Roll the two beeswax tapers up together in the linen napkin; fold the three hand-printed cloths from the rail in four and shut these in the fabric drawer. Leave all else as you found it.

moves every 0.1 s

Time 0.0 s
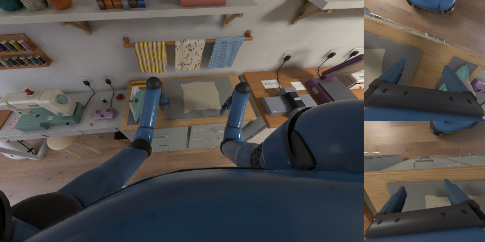C562 R578684363500600500403500477094e556648290 L463672360500600500403500477094e450637285

hold
B501500499
B505499498
R500500500 L500500500 B510497496
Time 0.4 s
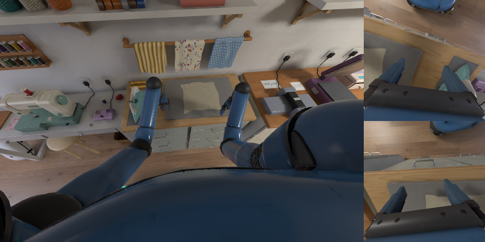C561 R578683363500600500403500477094e556648290 L463672361500600500403500477094e450637285

B515495494
B520495493
B524494491
B527492489
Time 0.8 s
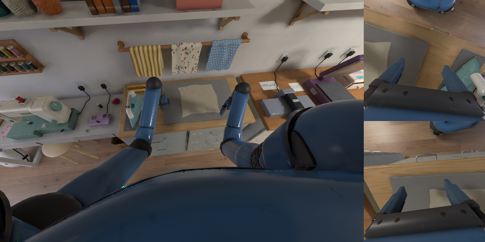C562 R578684363500600500403500477094e556648288 L463672360500600500403500477094e450637283

B529491488
B531492488
B533491487
B533491487
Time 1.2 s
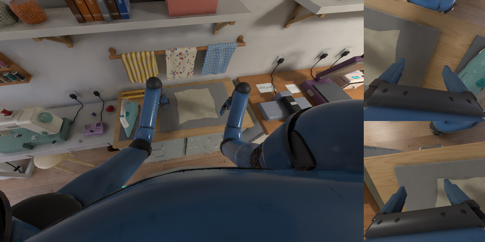C562 R578683363500600500403500477094e556648288 L463672360500600500403500477094e450637283

B533491487
B532491488
B530491488
B527493489
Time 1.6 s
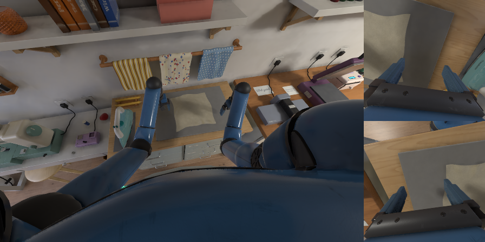C562 R578684363500600500403500477094e556648289 L463672360500600500403500477094e450637284

B524494491
B520494492
B515495494
B511497496
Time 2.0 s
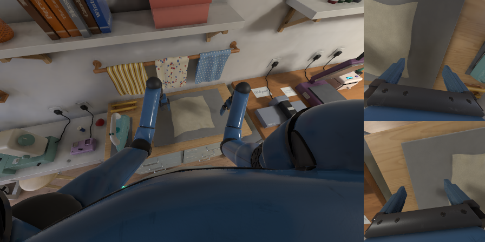C562 R578684363500600500403500477094e556648288 L463672360500600500403500477094e450637283

B506499497
hold
hold
hold
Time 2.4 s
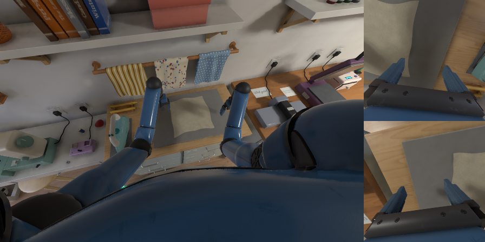C562 R578683363500600500403500477094e556648290 L463672360500600500403500477094e450637285

hold
hold
hold
hold
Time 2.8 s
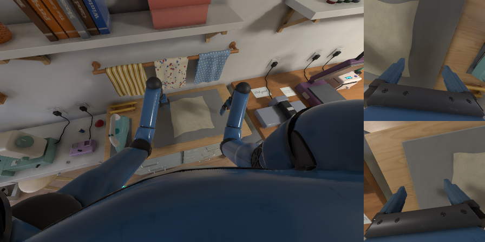C562 R578684363500600500403500477094e556648289 L463672360500600500403500477094e450637285

hold
hold
R500497500502498500460 L494498499502504501460
R501494502503497500460 L487497500503508502460
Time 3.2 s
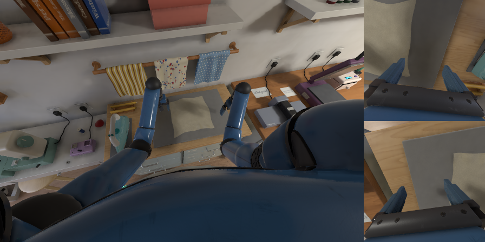C562 R578683363500600502403501475094e556648289 L461672360499600502402499481094e450638284

R502492503504495499460 L481496501504511503460
R502490503505494499500 L477496501505513504500
R501489503506493499463 L474496501506515504500
R502488503506493499500 L472494501507516504460
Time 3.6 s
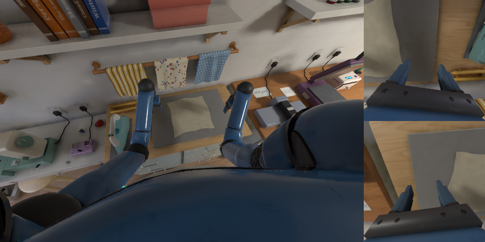C562 R579679365501600509406504467058e556649288 L452670361495599509400495499068e447640281

R502488504507492499500 L471494501507517504466
R502487505507492500500 L470494503507517505500
R502487504506493500500 L469495503506517505500
R502488504506493499500 L469494504506517505500
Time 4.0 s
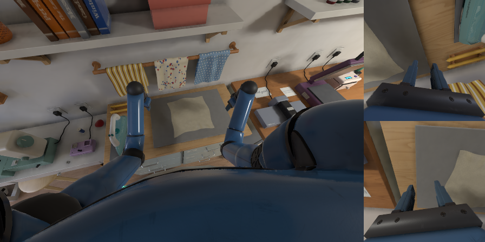C562 R580673367500598520411509456050e557649287 L436667362493597522405487528034e442643276

R501488504507492499500 L469495504506517505500
R501488504507492499500 L468495503505517504500
R502488504507493499500 L467494502502517504500
R502487504506493499500 L467494502499518505500
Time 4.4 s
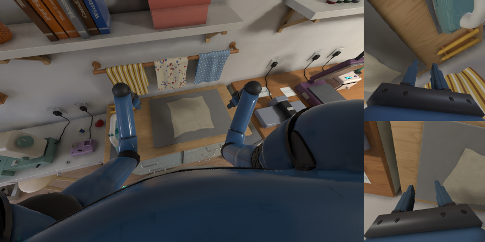C562 R580668368499596529416515448050e557650285 L424665363494595529415479548034e436644275

R501487504506492500500 L467494502497518505500
R501488505507492500500 L466493502497518505500
R502488504507493499500 L465494503497518505500
R502487504507493499500 L464494504497518505500
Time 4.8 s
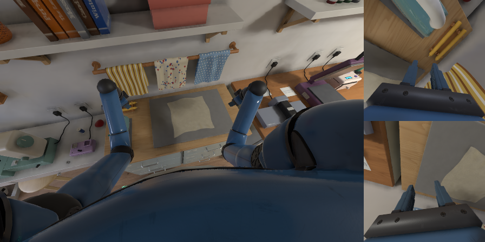C562 R581662370495592539424522439050e558650284 L407662364495596526436476573034e429641279

R501487504506492499500 L463495505497518505500
R501487504506492499500 L463496507497517504500
R501487504507493499500 L462497509496517504500
R501488504507493500500 L462499512495517504500
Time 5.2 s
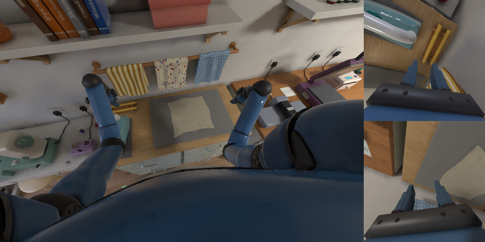C562 R582656372492588548431530433050e559650284 L389661368495597522460478589034e421635285

R501489503506493500500 L464501516494514502500
R501490503505494499500 L468502518493511501500
R501493502504496499500 L475501516495509501500
R501495501502497500500 L483501511497506501500
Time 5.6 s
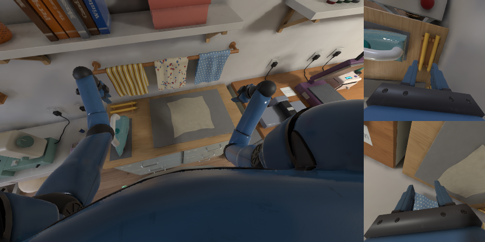C562 R582652373488584553437535430050e560649284 L377662375497599514476486596034e412622295

R501497500 L492500505498503500500
hold
hold
R500500499501500500500
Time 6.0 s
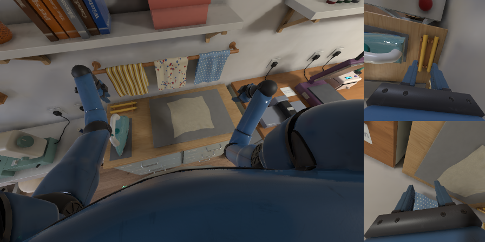C562 R582652374488584553438535430050e561649285 L375662376497599513478487597034e410619298

hold
hold
hold
R500504500e500504501 L500504500e500504500
R500510500e500510501 L500510500e500511500
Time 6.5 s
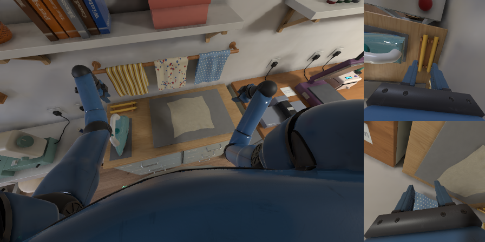C562 R582652374488584553438535430050e560650284 L375662376497599513477487597034e410619298

R500517500e500517501 L500517500e500517500
R500522500e499520499 L500523500e501521500
R500526500e499521498 L500526500e501522499
R500523500e499521499 L500522500e501521500
